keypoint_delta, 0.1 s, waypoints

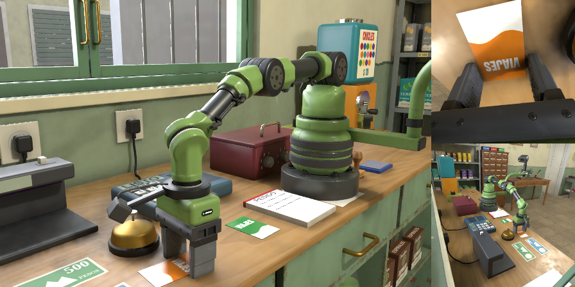R -43 295 532, 0 100 0, -62 0 78, 61. Camera 1107, 0 22 98, 100 0 0

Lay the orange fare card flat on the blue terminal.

R500483502492500512508500489
